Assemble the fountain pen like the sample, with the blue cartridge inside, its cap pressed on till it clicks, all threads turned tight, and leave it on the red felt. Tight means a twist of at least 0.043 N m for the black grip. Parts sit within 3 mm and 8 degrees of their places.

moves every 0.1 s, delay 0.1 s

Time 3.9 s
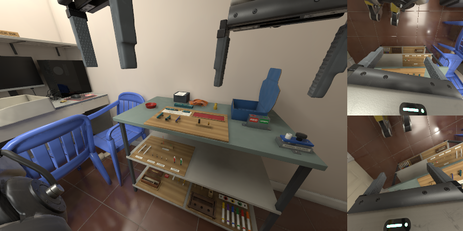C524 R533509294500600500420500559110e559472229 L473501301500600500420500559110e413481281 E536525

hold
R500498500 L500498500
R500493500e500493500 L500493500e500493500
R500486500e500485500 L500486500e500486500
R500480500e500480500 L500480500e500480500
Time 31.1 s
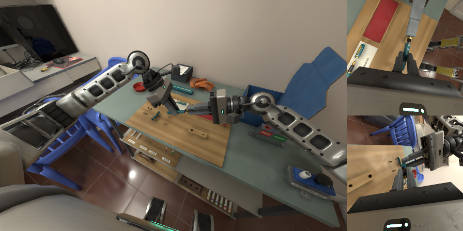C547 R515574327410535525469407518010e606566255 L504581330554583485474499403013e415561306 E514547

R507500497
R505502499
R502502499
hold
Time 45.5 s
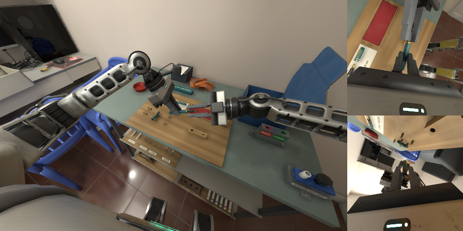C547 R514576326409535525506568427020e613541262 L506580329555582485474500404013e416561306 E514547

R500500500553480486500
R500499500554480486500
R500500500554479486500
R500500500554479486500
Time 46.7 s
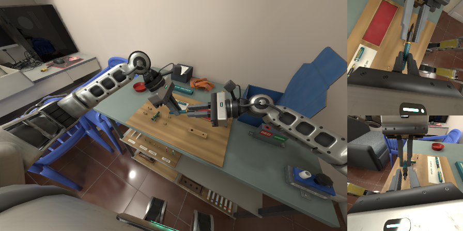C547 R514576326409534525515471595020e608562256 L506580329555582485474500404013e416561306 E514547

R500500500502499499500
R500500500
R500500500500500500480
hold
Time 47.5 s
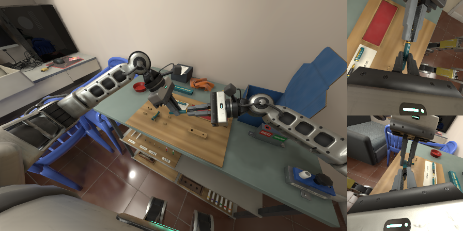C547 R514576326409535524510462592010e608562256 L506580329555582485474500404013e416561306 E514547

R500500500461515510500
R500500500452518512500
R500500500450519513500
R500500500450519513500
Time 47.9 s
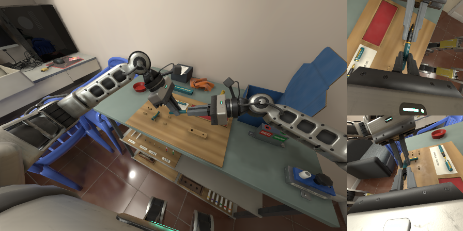C547 R514576326409534524532520593010e609559257 L506580329555582485474500404013e416561306 E514547

R500500500450519513500
R500500500450519513500e505483504
R500500500450519513500
R500500500450519512500
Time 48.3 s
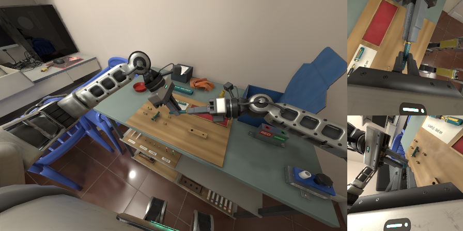C547 R514576327409534525541581541010e611554258 L506580329555582485474500404013e416561306 E514547

R500500500450519512500
R500500500450519513500
R500500499450519513500
R500500500450518512500
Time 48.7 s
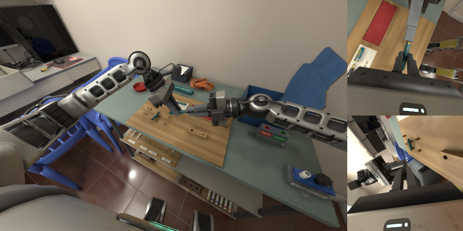C547 R514576327409534525524590463010e612547260 L506580329555582485474500404013e416561306 E514547

R500500500450518512500
R500500500450519513500
R500500499450519513500
R500500499450518513500
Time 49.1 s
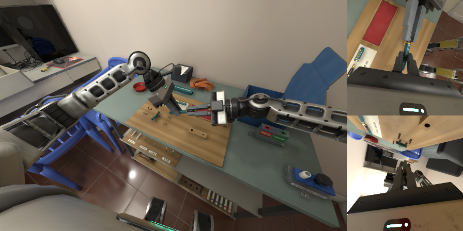C547 R514576327409534525490541409010e613540262 L506580329555582485474500404013e416561306 E514547

R500500500451518512500
R501500500451518512500
R501500500450519513500
R500500500450519513500
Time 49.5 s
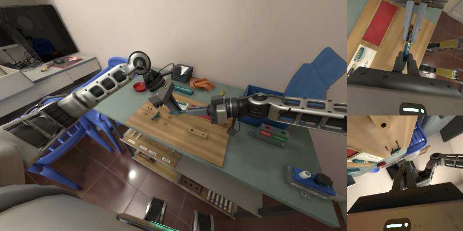C547 R514576326409534525464466413010e612533265 L506580329555582484474500404013e416561306 E514547

R500499500450518513500
R501499500450519513500
R501500500450519513500
R500500499450519513500
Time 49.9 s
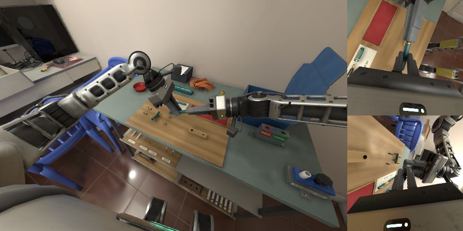C547 R514576326409535525459413473011e610526267 L506580329555582484474500404013e416561306 E514547

R500500500453518512500
R500500500471511508500
R500500500490504503500
hold
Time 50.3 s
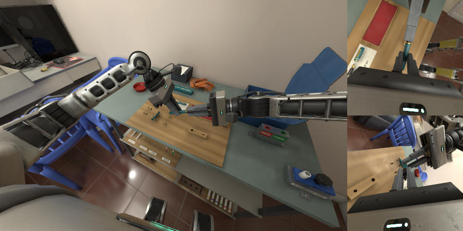C547 R514576326409534525473408529010e608521269 L506580329555582484474499404013e416561306 E514547

hold
R500500500500500500518 L500500500501499500500
hold
L500500500
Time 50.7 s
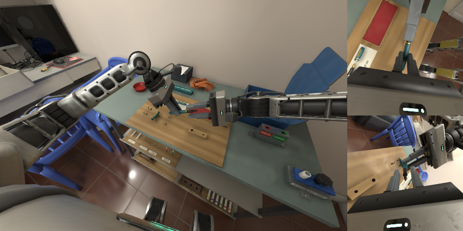C547 R514576326409534525473408530028e608521269 L506580329555582485474500403013e416561306 E514547

hold
R502499499502499499500
R510496497514494496500
R519492495528489493500
R526489494541484489500
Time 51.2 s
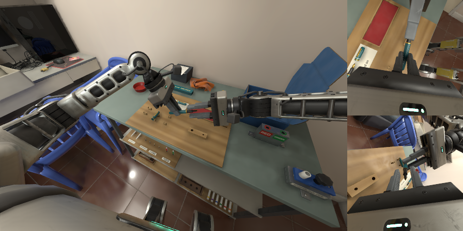C547 R516575326409535524470407521028e609520267 L506580329555582486474500403013e416561306 E514547

R527490493549481486500 L498500500
R515495497551480483500 L488500501
R499501501550480480500 L476500502
R488504505549479477500 L463500504
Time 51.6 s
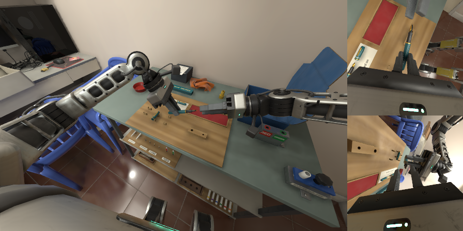C547 R525572324410537525456425450028e616521259 L504580329555582486474500403013e414561305 E514547

R484506506547477476500 L455500505
R482506507546476476500 L452500504
R482506507546474475500 L452500504
R483506506544472475500 L452499505
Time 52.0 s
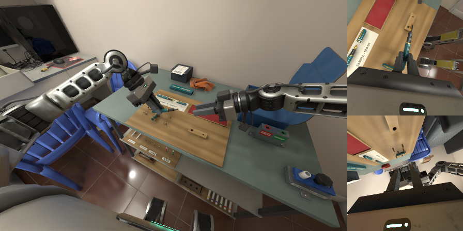C547 R518574326418551527472505404028e610517266 L483580331555582486475500403013e397556295 E514547

R483506507542470475500 L452500505
R483507507541469475500 L453500504
R483506507540467475500 L452500505
R484506506538465475500 L453500505
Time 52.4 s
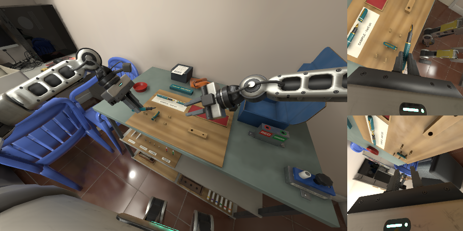C547 R512577329427562528520558421028e602512272 L465580333555582486475500403013e389551288 E514547

R484506506537464474500 L455500504
R483506507535463474500 L464500503
R483506507534461474500 L475500502
R484506507532459475500 L488501501
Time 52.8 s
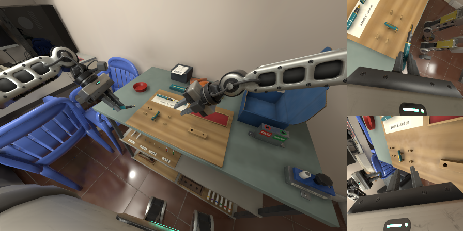C547 R504579332439574529573567486028e590506279 L446580335556582486474500403013e382543280 E514547

R484505506530458474500
R484505506527457474500 L500500500
R483505506526456474500
R483506506524454475500
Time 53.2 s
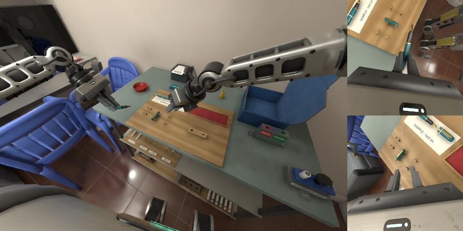C547 R497582335452583529577525559028e579506284 L443580335555582486474500403013e381542279 E514547

R483505506522453474500
R484505506520452474500
R484505506518451475500
R484505506516450475500
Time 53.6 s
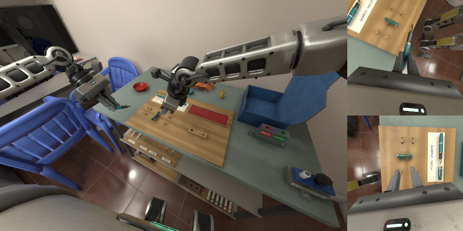C547 R490584338466590528519477596028e567509288 L443580335555582486474500403013e381542279 E514547

R484506506514449475500
R484508506511449475500
R485512506509451476500
R489518504506465484500
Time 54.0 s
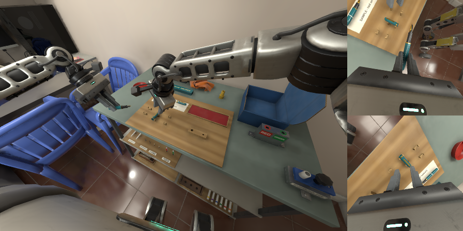C547 R482588341483595526432469567028e549515291 L443580335555582486474500403013e381542279 E514547

R494522501503481492500
R499516501502493497500
R500506500501498499500
hold
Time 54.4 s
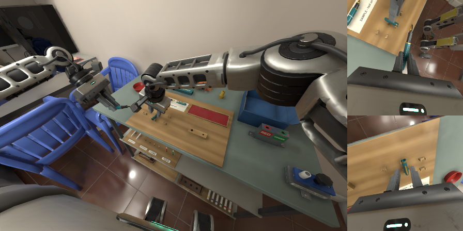C547 R480594341487596526414476545028e546520291 L443580335555582486474500403013e381542279 E514547

hold
R499506502
R498513504
R498516505
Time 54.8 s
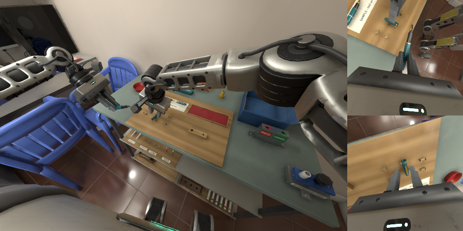C547 R480596342487596526414476545028e545520291 L443580335555582486474500403013e381542279 E514547

R498514504e497514500
R499508502e499512501
hold
hold
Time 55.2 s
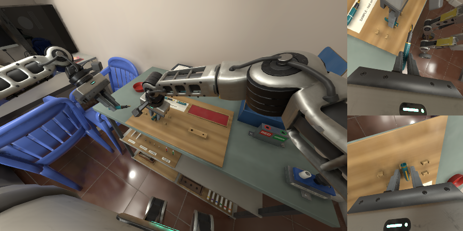C547 R479601343487596526414476545028e543526291 L443580335555582486474500403013e381542279 E514547

R500500500
R500500500500501500472
hold
R500500500500500500500
